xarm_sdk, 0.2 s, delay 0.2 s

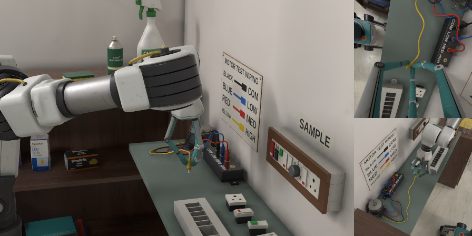R 519 -98 82, 15 9 -99, 93 -34 11, 5, tips 0 -17 199, 2 3 198, -6 2 200. Camera -3 -1329 673, 34 88 -33, 93 -35 2
arm.set_servo_cartesian([518.6, -98.3, 82.3, 173.8, -7.8, 70.6])
arm.set_gripper_position(24)
arm.move_thumb(0.0, -16.5, 198.8)
arm.move_index(1.6, 3.2, 197.7)
arm.move_middle(-6.0, 2.4, 199.8)

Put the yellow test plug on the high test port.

arm.set_servo_cartesian([587.7, -99.0, 99.0, 170.6, -32.9, 60.7])
arm.set_gripper_position(37)
arm.move_thumb(0.0, -3.7, 194.5)
arm.move_index(-11.1, -6.3, 192.2)
arm.move_middle(12.0, -6.6, 190.8)
